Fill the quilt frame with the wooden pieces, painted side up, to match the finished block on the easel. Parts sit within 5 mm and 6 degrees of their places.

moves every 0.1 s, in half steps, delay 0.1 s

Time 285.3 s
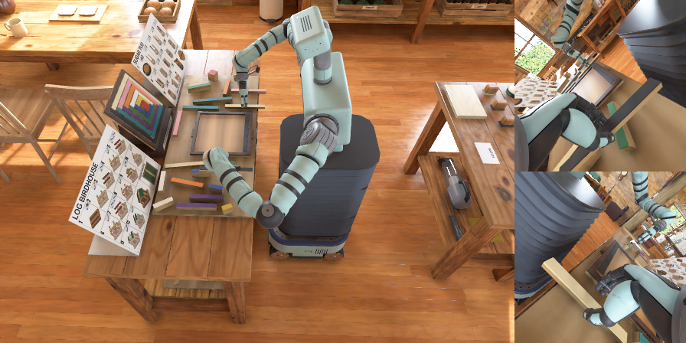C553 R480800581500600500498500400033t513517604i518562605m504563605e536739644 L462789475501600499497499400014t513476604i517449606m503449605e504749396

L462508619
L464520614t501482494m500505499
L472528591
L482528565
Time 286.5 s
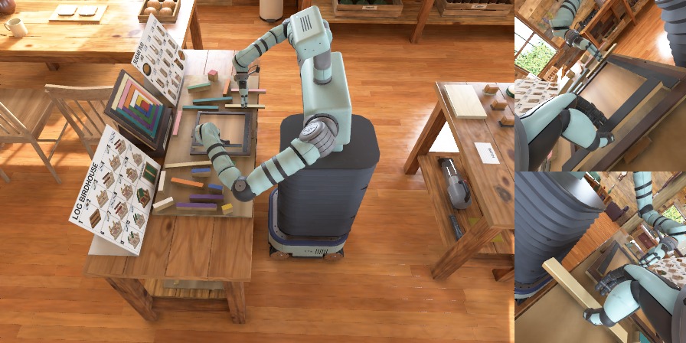C553 R480800581500600500498500400033t513517604i518562605m504563605e536739644 L451795509500600500497500400015t512476604i517449606m503449606e485758424

L507524504
L510510501
L508502497496500499500
L504504496487500496500
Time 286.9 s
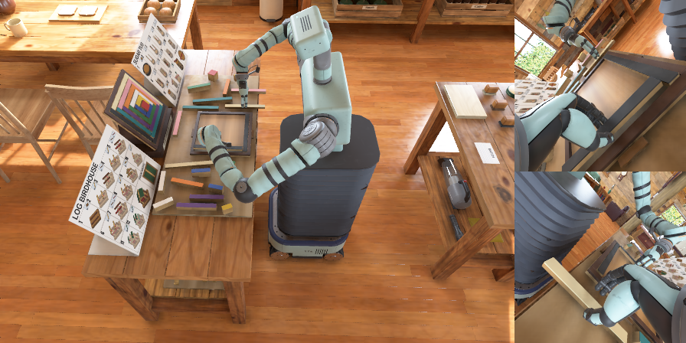C553 R480800581500600500498500400033t513517604i518562605m504563605e536739644 L452800510498600500497500400015t512476604i517449606m503449606e487760424

L500504497483500495500
L499504499483500498500
L499502499487500502500
hold
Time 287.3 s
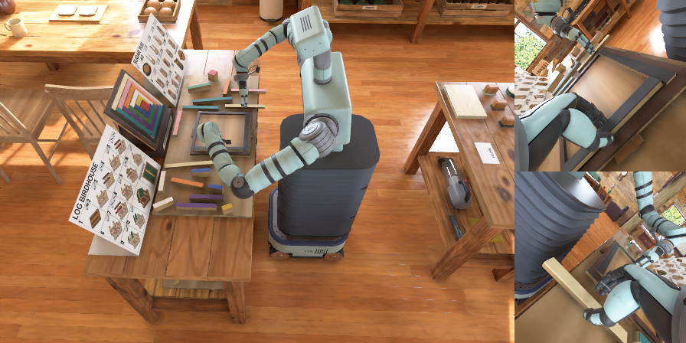C553 R480800581500600500498500400033t513517604i518562605m504563605e536739644 L452801509500599489497489401014t512476604i517449606m503449606e484757427

hold
L503500497500500500500
hold
hold
L501500493t500491498i500507498m500503499
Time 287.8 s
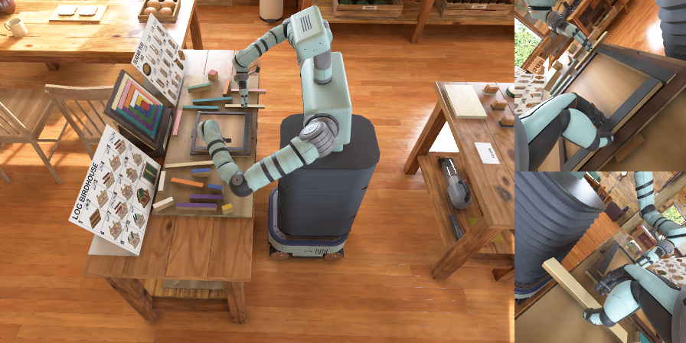C553 R480800581500600500498500400033t513517604i518562605m504563605e536739644 L451801509499599486497486401014t512476604i517449606m503448606e483756428

L501498490t501500500i500500501m500501500
Lt500501500i500499500m500499500
Lt500502500i500499500m500498500
L501498496t500502500i500498499m500498499
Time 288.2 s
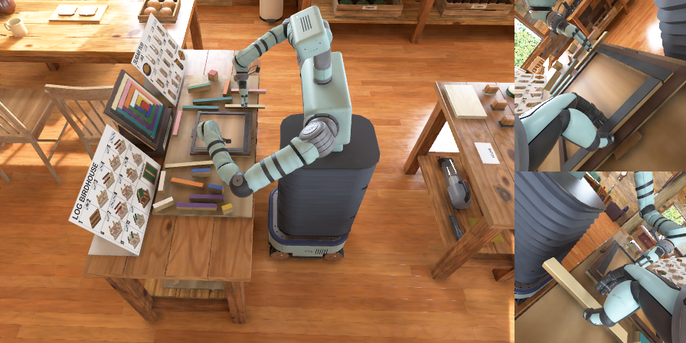C553 R480800581500600500498500400033t513517604i518562605m504563605e536739644 L451801509500599486497486401017t512477604i517447607m503447606e483756428

L501494496t500503500m500497500
L503482497t500509500i500490499m500490499
L498468496t500507500m501491500
L482452487503498500500t500504500m501494500
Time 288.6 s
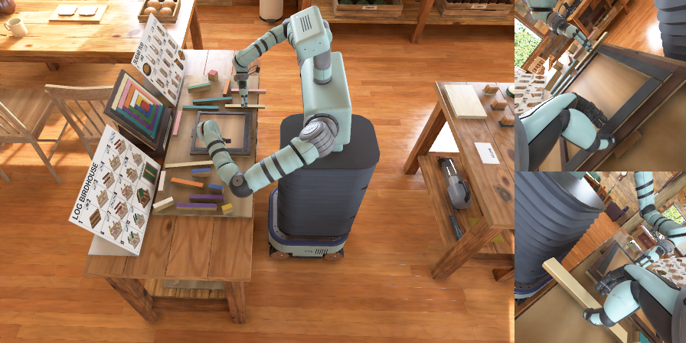C553 R480800581500600500498500400033t513517604i518562605m504563605e536739644 L451800508499599486497486401024t512480604i517444606m503443606e483755427

L463444472506494500500i501498500
L438464455508492500500
L421490444511490502500
L415518439511488502500
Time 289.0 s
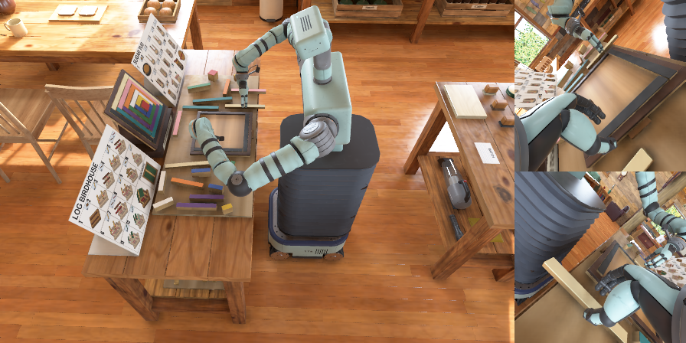C553 R480800581500600500498500400033t513517604i518562605m504563605e536739644 L443791503500600490501490400035t512484604i518437605m504437606e482750424

L418536439511488502500
L435538452509492502500
L456532468506494503500
L479518481
